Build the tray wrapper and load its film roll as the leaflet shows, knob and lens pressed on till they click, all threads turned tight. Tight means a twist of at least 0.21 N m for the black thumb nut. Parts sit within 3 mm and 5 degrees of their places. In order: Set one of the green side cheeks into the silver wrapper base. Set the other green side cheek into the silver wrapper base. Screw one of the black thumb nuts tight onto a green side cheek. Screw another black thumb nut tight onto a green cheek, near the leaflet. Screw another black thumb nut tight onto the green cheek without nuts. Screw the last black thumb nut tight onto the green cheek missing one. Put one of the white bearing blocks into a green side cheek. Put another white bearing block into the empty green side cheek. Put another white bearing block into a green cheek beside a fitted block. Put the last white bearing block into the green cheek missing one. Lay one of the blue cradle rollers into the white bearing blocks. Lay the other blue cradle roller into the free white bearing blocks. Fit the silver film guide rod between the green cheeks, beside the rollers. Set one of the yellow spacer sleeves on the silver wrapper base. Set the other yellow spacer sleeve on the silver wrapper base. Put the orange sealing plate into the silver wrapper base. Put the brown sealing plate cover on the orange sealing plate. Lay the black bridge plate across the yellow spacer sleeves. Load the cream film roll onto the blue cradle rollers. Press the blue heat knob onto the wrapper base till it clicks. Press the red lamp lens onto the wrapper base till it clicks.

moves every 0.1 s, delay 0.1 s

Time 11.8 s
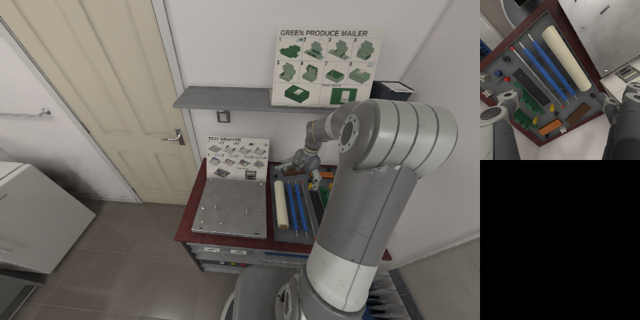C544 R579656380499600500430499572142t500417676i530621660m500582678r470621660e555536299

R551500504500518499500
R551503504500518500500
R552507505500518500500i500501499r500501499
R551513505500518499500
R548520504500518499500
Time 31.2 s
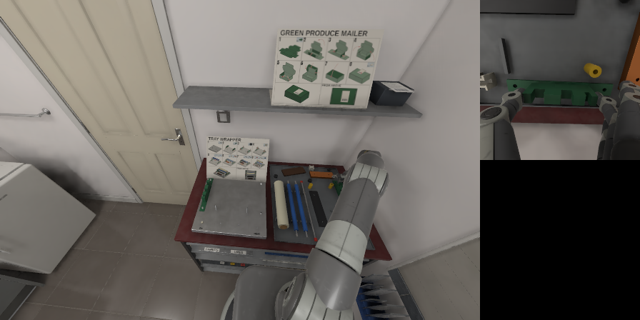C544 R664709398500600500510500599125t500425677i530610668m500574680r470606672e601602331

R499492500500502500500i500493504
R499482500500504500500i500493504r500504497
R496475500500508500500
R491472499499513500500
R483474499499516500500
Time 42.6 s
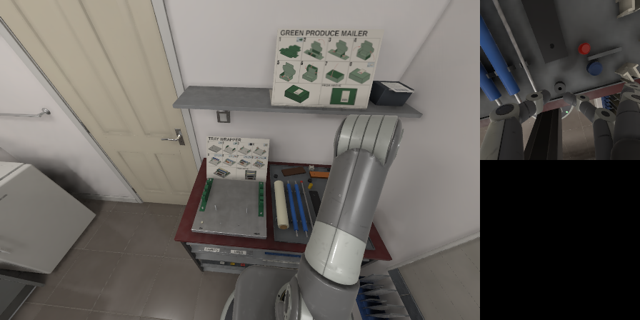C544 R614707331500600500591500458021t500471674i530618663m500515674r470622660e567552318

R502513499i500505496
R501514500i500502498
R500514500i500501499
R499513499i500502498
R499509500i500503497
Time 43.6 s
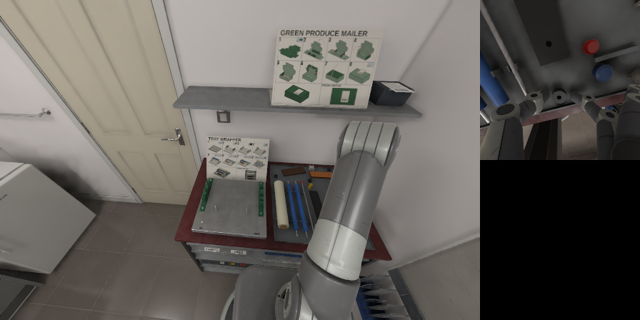C544 R614717331500600499591500458038t500468676i530622659m500529678r470625657e573558322

Rt500512500m500489500
Rt500505499i500501499m500493498r500498501
Rt500509497i500494505m500486495r500495505
Rt500513496i500493506m500482494r500493506
Ri500492506m500484495r500492506
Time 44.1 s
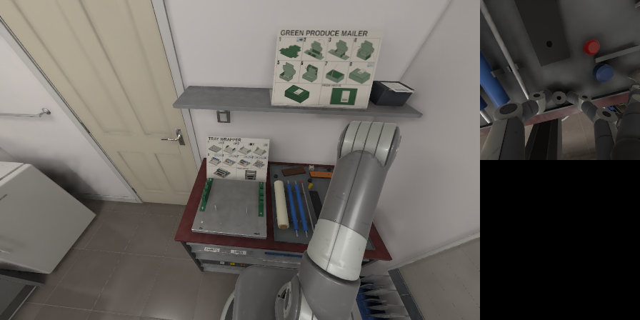C544 R614717331500600500591500458024t500474675i530621660m500521676r470622660e573558322

Ri500492506m500486496r500492506
Ri500492506m500485495r500492506
Ri500492505r500492505
R501499500i500492505r500492505
R500491500500499500500i500492505r500492505
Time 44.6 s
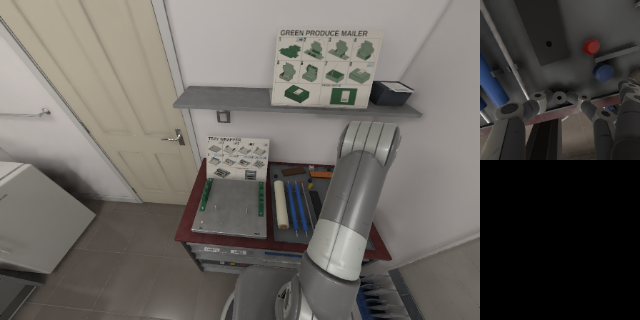C544 R614717331500600499591500458022t500475675i530608669m500521677r470609669e573558322

R499480500500496500500i500492505m500484494r500492505
R495471500500491500500i500493504r500492504
R491466502500487500500
R484465505500484500500
R476467506500482500500i500498501r500496501
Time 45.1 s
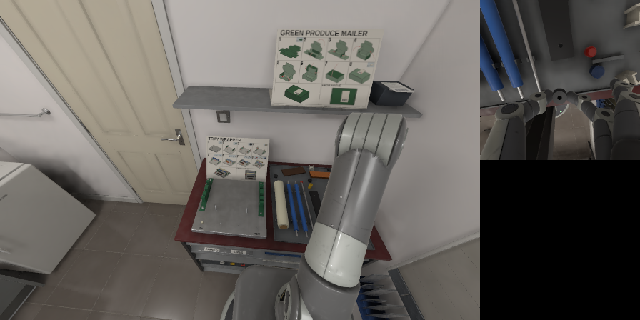C544 R611703332500600500596500473022t500475675i530599675m500521677r470598675e566550316

R470473507500481500500
R466480508499481500500
R464486509499482500500
R464489509500482500500
R464493508500482501500
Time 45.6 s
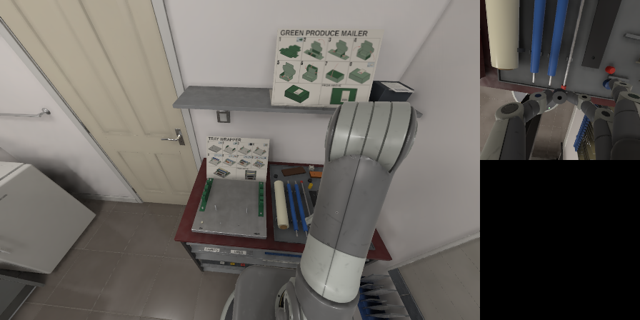C544 R594690336501600500600499509022t500475675i530598676m500521677r470594676e552539304

R464495509500482501500
R464497509500481501500
R465499508500481500500
R466500508500482500500
R466500508500482501500
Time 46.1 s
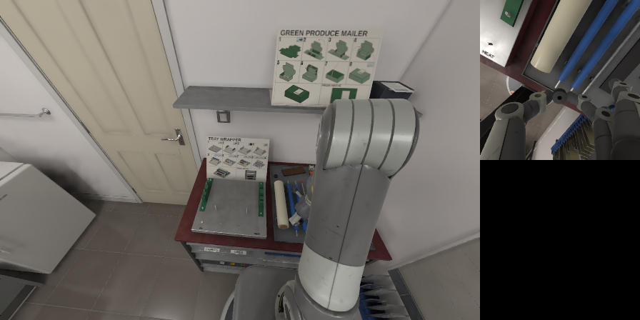C544 R574688340501600501590499544022t500475675i530598676m500521677r470594676e544535298

R466500508500482501500
R466499508500482501500
R467499508500482501500
R467500508500481501500
R467500508501481501500
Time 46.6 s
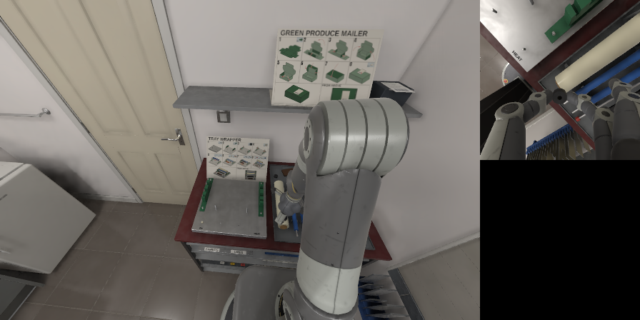C544 R555688345500600500569500573022t500475675i530598676m500521677r470594676e539534296

R468500508501482500500
R468500508500482500500
R467500508500482501500
R468500508500482501500
R468500507500482501500
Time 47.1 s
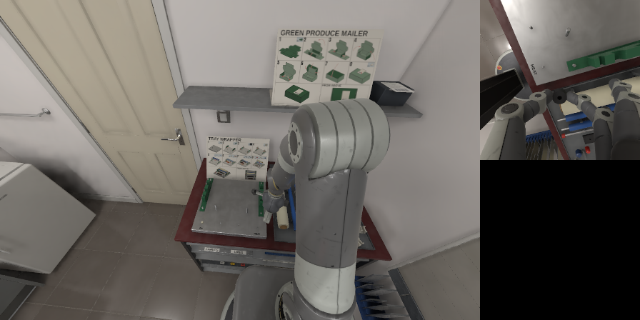C544 R536688349499600501539500592022t500475675i530598676m500521677r470594676e534535296

R468500507500482501500
R468500507500482500500
R468500508500482500500
R467499508500481501500
R467499508500481501500e488504504
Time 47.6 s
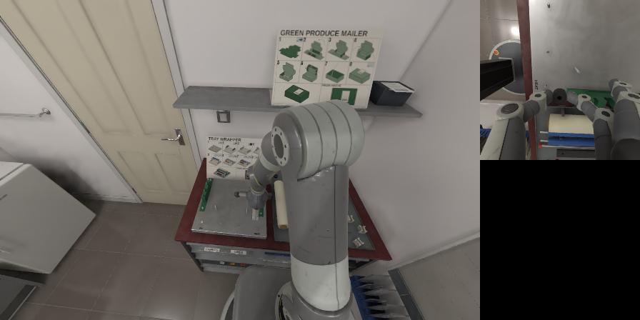C544 R518688353499600500504500600022t500475675i530598676m500521677r470594676e528537299

R467500508500482501500
R467500508500482501500
R467500508500482501500
R466500508501482501500
R466500508501482501500
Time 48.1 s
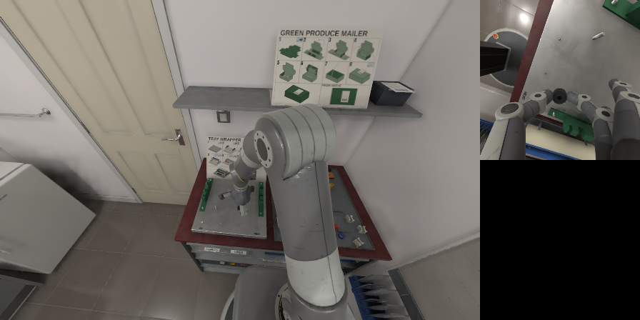C544 R499688358498600499468500595022t500475675i530598676m500521677r470594676e522540302

R466500508500482500500
R465500509500482500500
R465500509500482501500
R464501508500482501500
R463502508500481501500
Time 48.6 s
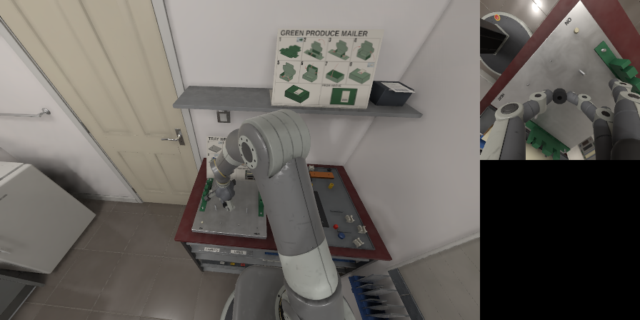C544 R480688362498600498437500578022t500475675i530598676m500521677r470594676e516545307

R463503509500481500500
R462505510500482500500
R461508509500482501500
R462512509500482501500
R464517509501483501500
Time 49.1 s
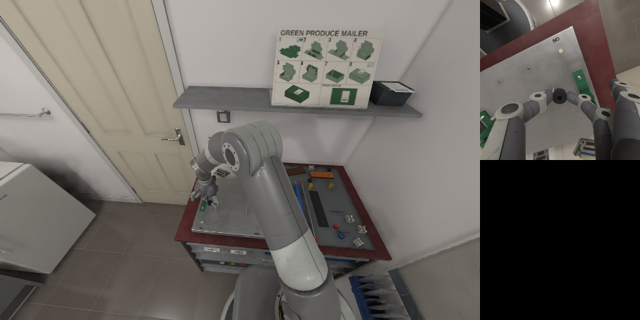C544 R458692367499600497413500550022t500475675i530598676m500521677r470594676e507554314

R471522507501485501500
R480524504500487501500
R491521502500491501500
R498517501501495501500
R500509500
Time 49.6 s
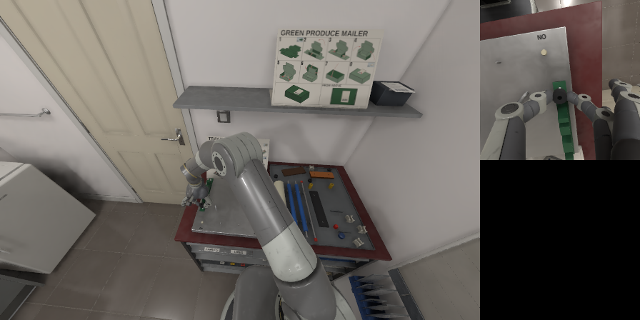C544 R447703370499600496404500528022t500475675i530598676m500521677r470594676e500566321

R500502499500500500500
hold
R501500500
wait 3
R501500501
hold
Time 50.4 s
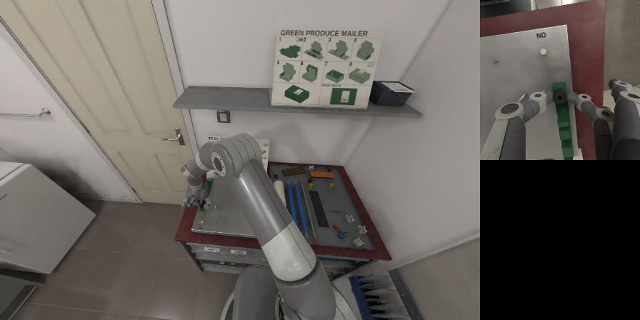C544 R447705370499600497404500527022t500475675i530598676m500521677r470594676e499568322

hold
hold
R500500499
R499500499501500499500
R499501499
R499502499501500499500
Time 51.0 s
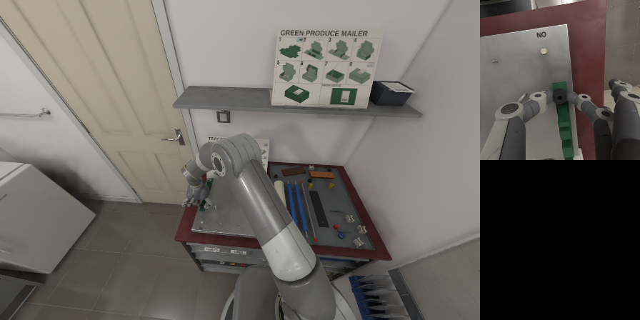C544 R447705370499600497404500527022t500475675i530598676m500521677r470594676e498568322

R500503500
R500503500
hold
R500502500
hold
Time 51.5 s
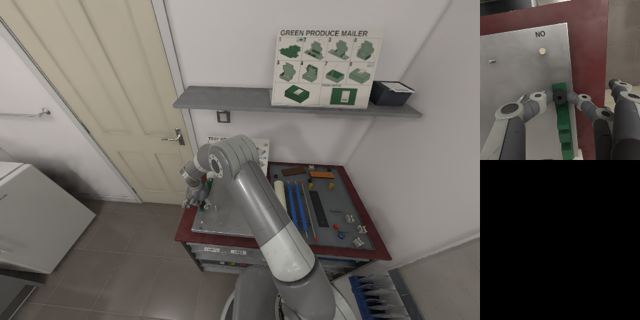C544 R447707370500600498404501527022t500475675i530598676m500521677r470594676e497569322

hold
R500500499
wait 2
R500500500500517500500
R499500500500534499500
R499500500500539499500
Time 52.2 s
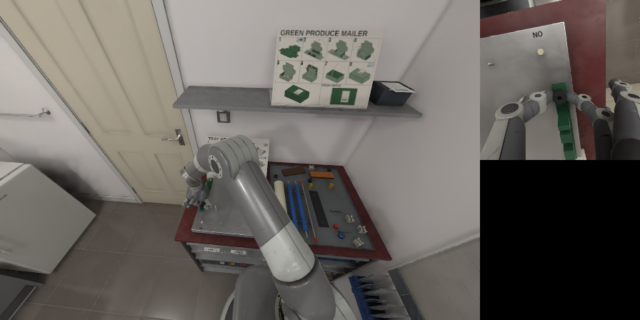C544 R447707370500600498407501537022t500475676i530598676m500521677r470594676e496569321

R499500500500538499500t500508497m500488496
R499500500500527500500t500503499m500496499
R499500500500511500500t500499500m500501500
R499500500500483500500t500498500m500502500
R499500500500458501500m500502500
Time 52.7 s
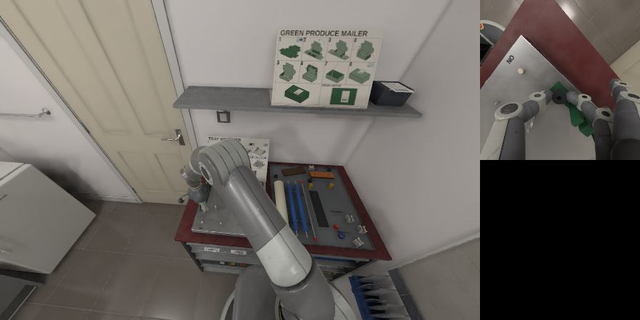C544 R446707370500600498440502580024t500474676i530598676m500522678r470594676e492569318

R500500500500448501500e513501511
R501500501500446501500i500503498m500502500r500504498
R500500500500446501500m500501500
R501500500500447501500
R501500500499447501500
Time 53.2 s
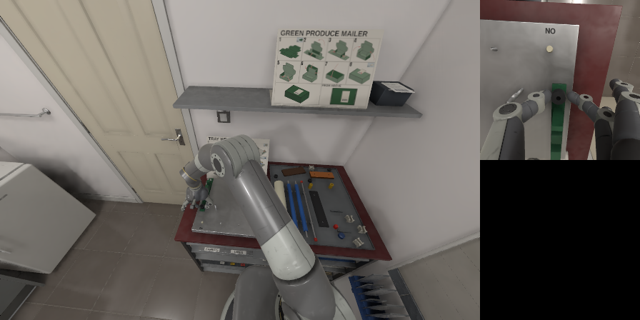C544 R446707370500600498400500499029t500472676i530599674m500524678r470597675e499569324

R501500500499450501500t500500499i500525483m500497501r500527483
R500500500500465501500t500503499i500523484m500496499r500526484
Rt500508498i500512492m500489497r500514491
R499500499500517500500t500513496i500498501m500483493r500495503
R499500500500542499500t500514496i500494505m500483493r500492506
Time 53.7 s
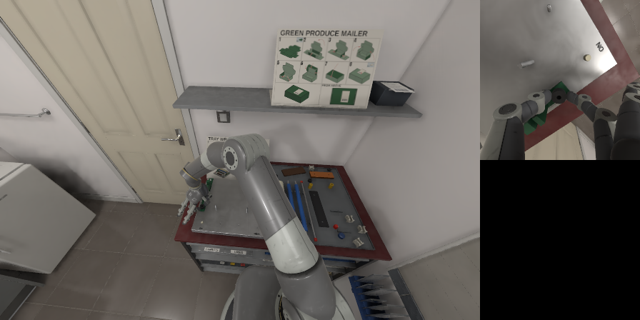C544 R446707370500600498426499433025t500473675i530620662m500521677r470621660e505571329

R499499500500552499500t500514496i500493505m500483494r500492506
R499499500500554499500i500492506r500492505
R500499500500554499500r500492505e482496485
R500499500500554499500r500492505
R499499499500554499500r500492505
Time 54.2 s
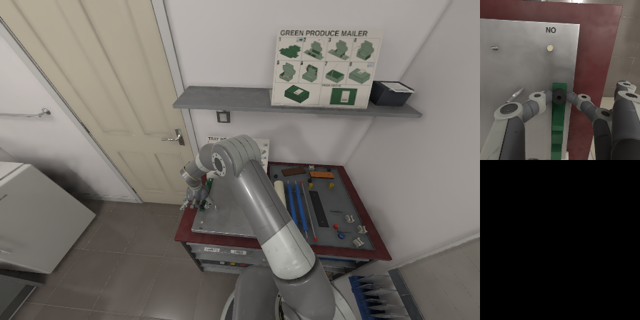C544 R446707370500600497402501520022t500474675i530608670m500520677r470607670e497569322

R499499500500550499500t500510497m500487495r500495503
R499499500500535499500t500503499m500495499r500501499
Rt500499500i500501500m500501500r500505497
R499500499500483500500t500498500m500502500
R499500499500458501500
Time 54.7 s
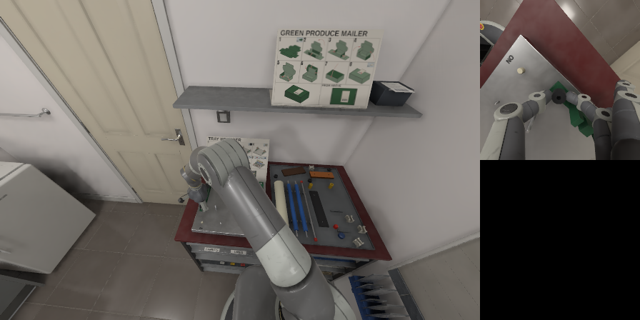C544 R446707370500600498441502580024t500473676i530607671m500521677r470603672e492569318

R500500500500447501500i500500501
R501500500500446501500i500498502
R501500500500447501500i500499501
R501499500500447502500i500501500
R501500500500446502500i500501499
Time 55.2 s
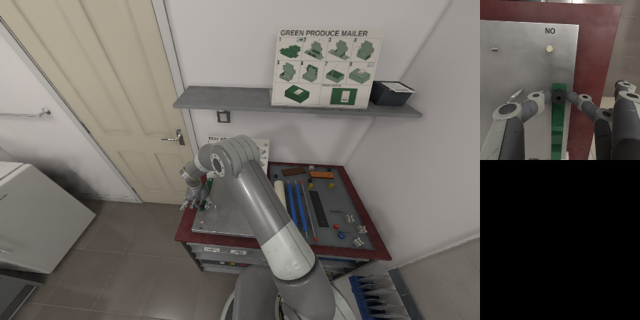C544 R446707370500600498400500500027t500472676i530607671m500522677r470606671e499570324

R501500499500449501500t500504500i500516487m500499501r500519486
R500500499500466500500t500502500i500517486m500498500r500518487
R499500500500487500500t500506498i500514489m500491497r500509493
R499500499500516500500t500511496i500504497m500484494r500496503
R499500500500542499500t500513495i500497502m500482493r500492506
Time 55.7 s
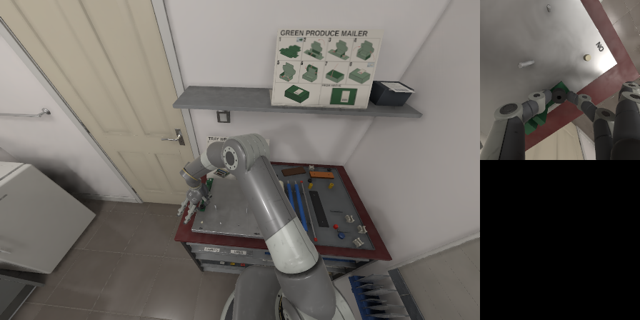C544 R446707370500600498426499433025t500473676i530617664m500521677r470622660e505571329

R499500500500553499500t500514496i500495504r500492506
R500499500500554499500t500513496i500494504m500483494r500492506
R500499500500553499500i500497502r500492505
R500499500500554499500i500498501r500492505
R500499500500554499500i500496503r500492505e482498485
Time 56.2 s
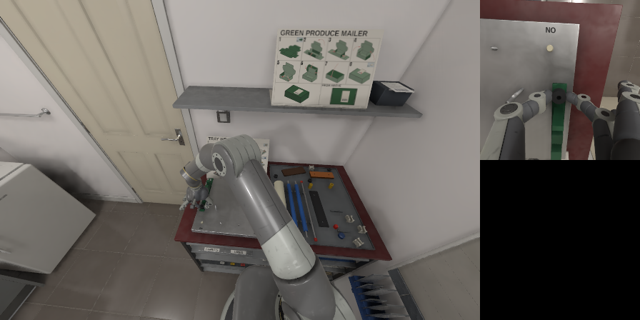C544 R446707370500600498402500520022t500474675i530610669m500520677r470610669e498569323

R500499500500550499500t500510497i500497502m500487495r500495503
R499499499500535499500t500503499i500499500m500495499r500501499
Rt500499500i500502499m500501500r500505497
R499499499500483500500t500498500i500505496m500502500
R499500499500458501500i500506496
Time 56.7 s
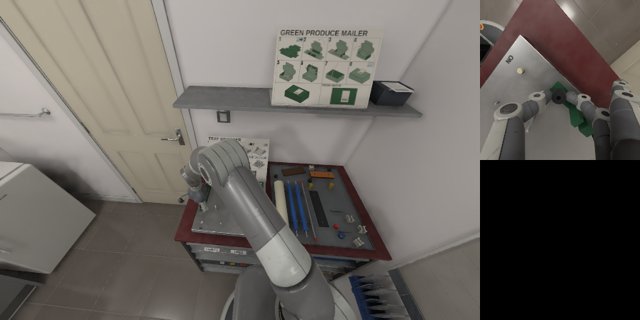C544 R446707370500600498441502580024t500473676i530604673m500521677r470605671e491569317

R500500500500447501500i500504497
R501500500500446501500i500503498
R501500499500447501500i500503498
R501500500500447501500
R501500500500447501500i500505496
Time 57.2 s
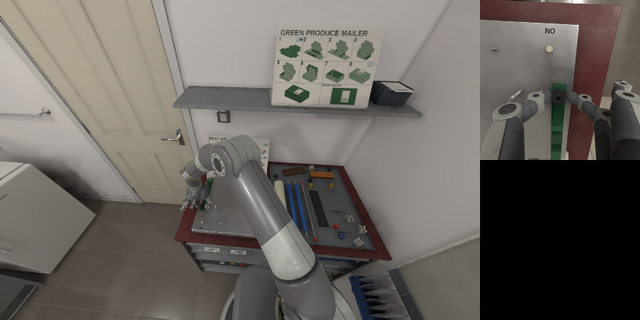C544 R446707370500600498400500499027t500471676i530605672m500522677r470608670e499569324

R501500500500450501500t500504500i500519485m500500501r500517487
R500500500500465501500t500502500m500498500r500516488
Rt500507498i500514489m500491497r500508494
R499500499499516500500t500511496i500502498m500483494r500495504
R499500499500542499500t500512496i500496503m500482493r500492506
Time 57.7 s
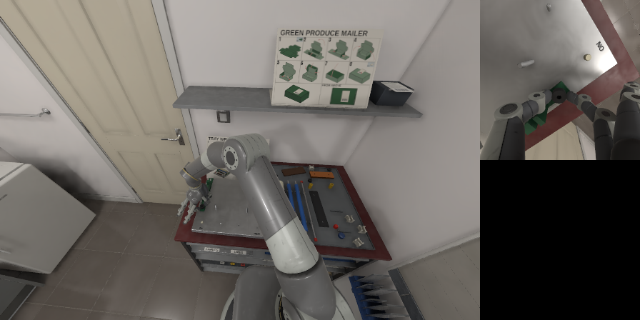C544 R446707370500600498426499433024t500473676i530618663m500521677r470622660e505571329

R500499500500553498500t500513496i500494504m500482494r500492506
R500499500500554499500t500513496i500496503r500492506
R500499500500554499500i500498501r500492505
R500499499500554499500r500492505
R500499499500553499500t500511496i500501499m500484494r500493504e482497485
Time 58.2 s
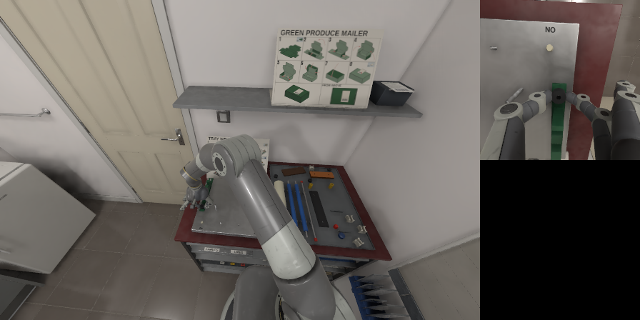C544 R446707370500600498402500520021t500474675i530607671m500519677r470610669e498569323

R500499499500550499500t500508497i500503498m500489496r500495503
R500499499500535499500t500503499i500503498m500496499r500501500
R499499499500518499500t500499500m500501500r500504498
R499499499500507500500t500498500m500502500
Rt500498500i500503498
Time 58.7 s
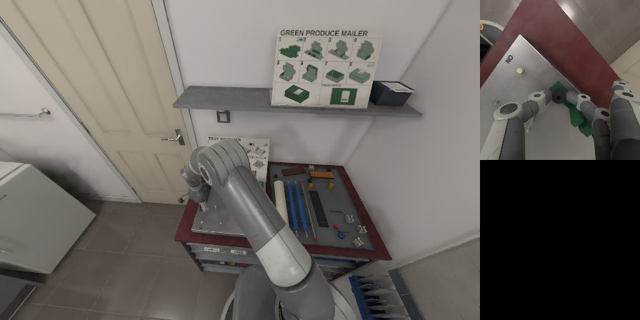C544 R446707370500600498442502582024t500473676i530604673m500520678r470606671e491569317

Rr500501499
hold
R500500500500496500500
R501500500500477500500t500501500i500509494m500503500r500506496
R501501500500457501500i500510493r500511492
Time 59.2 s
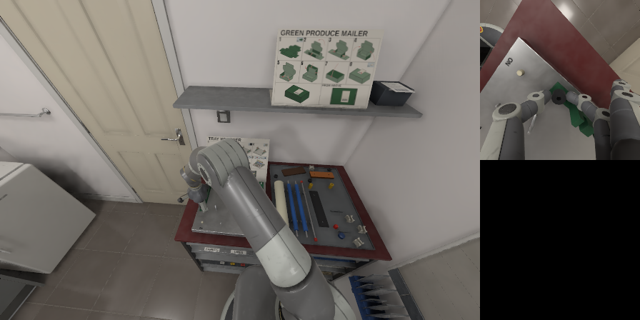C544 R446707370500600498442502581027t500472676i530603673m500522677r470607670e492569317

R501501500500448501500i500515489m500503500r500513490
R500500500500446501500i500511492r500511492
R500499499500446501500
R500500499500447501500i500505496
R500500499499447501500i500506495
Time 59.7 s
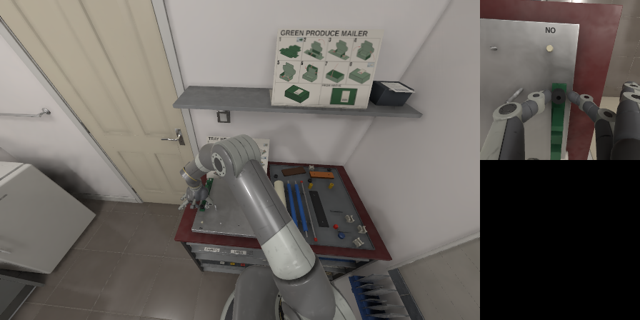C544 R446707370500600498400500499029t500472676i530617664m500525678r470623659e500569324

R500500499499450501500t500504500i500507494m500497500r500502498
R500500500500466501500t500502500i500505495r500501499
R500500500500487501500t500506498i500500499m500492498r500497503
R499500499500516500500t500510497i500495504m500486495r500493506
R499500500500542499500t500512496i500492506m500484494r500493506
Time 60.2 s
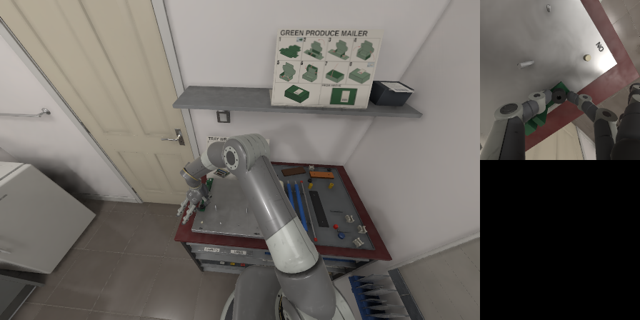C544 R446707370500600497426498433024t500474676i530623658m500521677r470624658e506571329

R499499500500553498500i500492506r500492506
R499499500500554499500t500514495i500492506m500484494r500492506
R500499500500554499500i500492505r500492506
R500499500500554499500i500492505r500492505
R500499500500554498500t500513496i500492505r500493505e481498484
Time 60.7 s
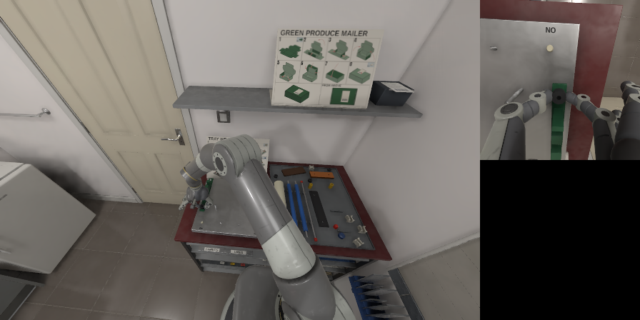C544 R446707370500600497402500520020t500475675i530611667m500519676r470612667e498570323

R500499500500550498500t500510497i500495503m500488496r500497502
R499499499500534499500t500503499i500501499m500496499r500502499
R499499499500514500500t500499500i500505497m500501500r500503498
R499499499500484501500t500498500m500502500r500505496
R499500499500458501500r500503498
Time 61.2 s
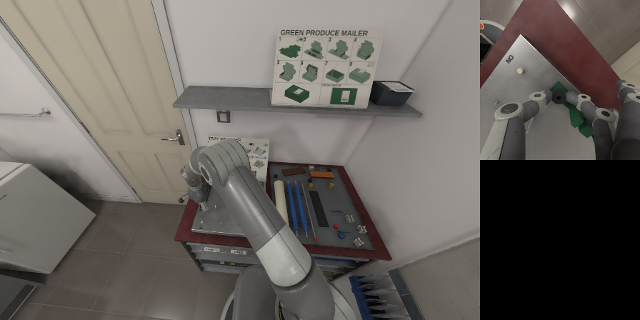C544 R446707370500600497441502580023t500474676i530607669m500520677r470607671e492569318

R500500500500447501500r500503498
R501500500500446501500
R501499500500446501500r500502499
R501500500500446501500t500501499
R501500500500447502500
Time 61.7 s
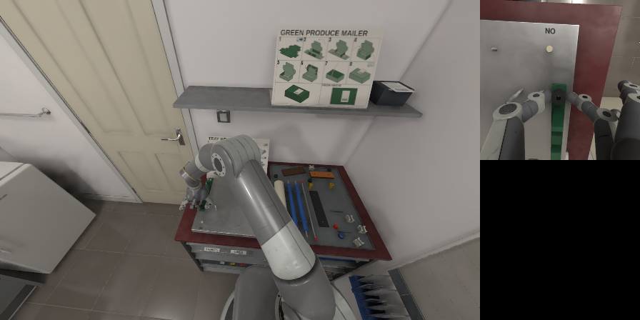C544 R446707370500600498400500499026t500472676i530610668m500521677r470611668e499570324

R500500500500450502500t500499500i500515489m500500501r500514488
R500500500500466501500t500505499i500513491m500496499r500513490
R500500499500487500500t500509497i500503498m500488496r500505496
R499500499500516499500t500513496i500493506m500482493r500492506
R499500500500542499500m500484494r500492506
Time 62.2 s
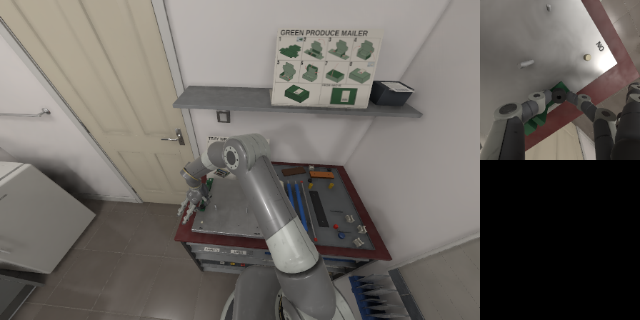C544 R446707370500600498426498433022t500474675i530621660m500520676r470621660e506571329

R500499500500553499500t500512496i500492506r500492506
R500499500500554499500r500492505
R500500500500554499500i500495503r500492505
R500499499500554499500i500495503r500492505
R500499499500553499500i500495503r500492505e481497485
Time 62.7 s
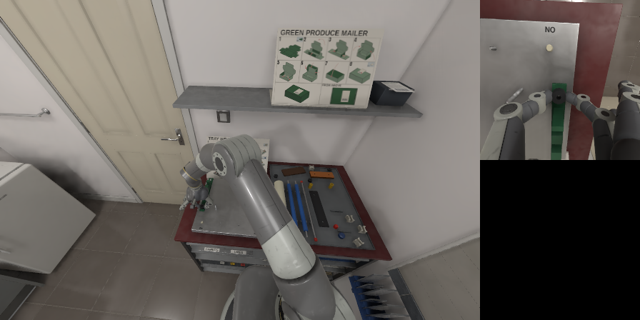C544 R446707370500600498402500520020t500475675i530610669m500519676r470608670e498569323

R500499499500550499500t500509497m500488496r500495503
R499499499500534499500t500503499i500501500m500496499r500501499
R499499499500514499500t500499500i500503498m500501500r500505497
R499500499500484500500t500498500
R499500499500458501500t500499500i500502498
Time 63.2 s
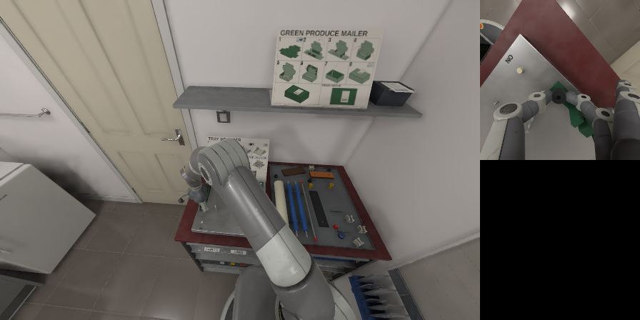C544 R446707370500600498441502580022t500474675i530609670m500520677r470603672e491569318

R500500499500447501500i500505497
R501500500500446501500i500507495
R500500500499446501500i500505497
R501500500499446501500i500505496
R501500500500447502500
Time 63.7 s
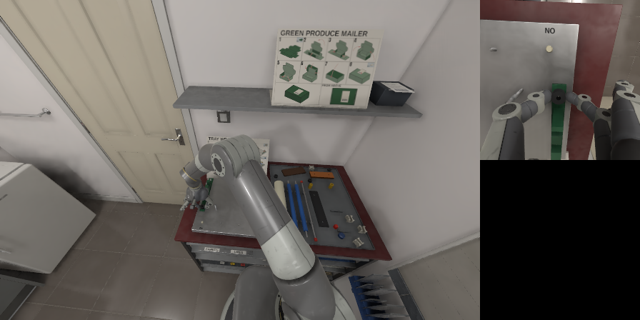C544 R446707370500600498400500499025t500472675i530607671m500520676r470606671e499570324

R501499500500450502500i500517486m500500501r500518486
R500499499500465501500t500506499i500515488m500492498r500514490
Rt500510497i500509493m500484494r500503498
R500501499500517499500t500512496i500499500m500482493r500492506
R500500500500542499500t500513496i500497503m500483494r500492506
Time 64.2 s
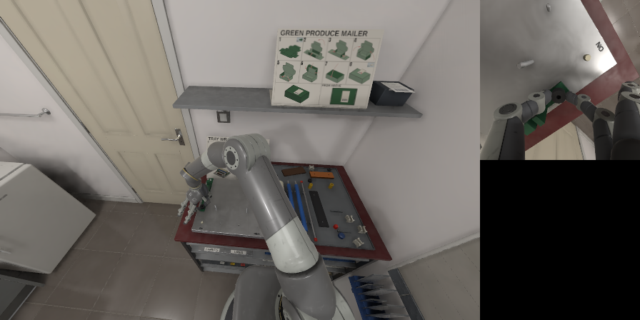C544 R446707370500600498426498433022t500474675i530615665m500519677r470618662e506571329

R500500500500552499500i500497502r500492505
R500500500500554499500i500499501r500492505
R500500500500554499500i500497502r500492505
R500500500500554498500i500496503r500492505
R500500499500553498500i500497502r500493504
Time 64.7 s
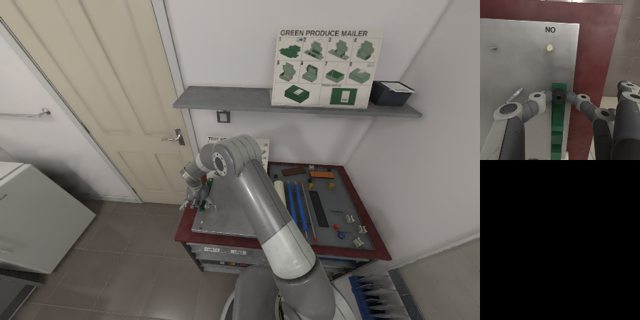C544 R446707370500600498402500520021t500474675i530609669m500519677r470605671e498570323

R500500499500551499500t500509497m500487495r500497502
R500500499500535500500t500503499i500501499m500495499r500502499
R499500499500518500500t500499500m500501500r500504498
Rt500498500m500501500
Rm500501500
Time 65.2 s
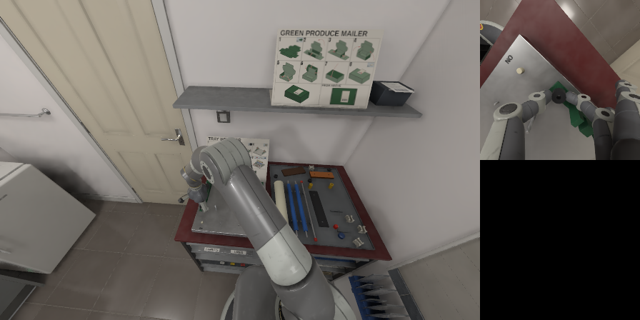C544 R446707371500600498443502582023t500473675i530607671m500520677r470602674e492569318

Rr500501499
R500500500500500500500i500501500
hold
R501499500500496500500
R501499500500477500500e504500503
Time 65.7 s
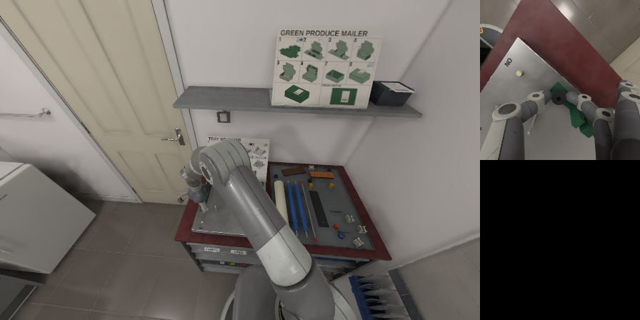C544 R446708370500600498443502582026t500472675i530609670m500521677r470603672e492569318

R501500500500457501500
R500500500500448501500t500502500
R500500500500446501500
R500500499500446501500
R500500499500447501500t500503500
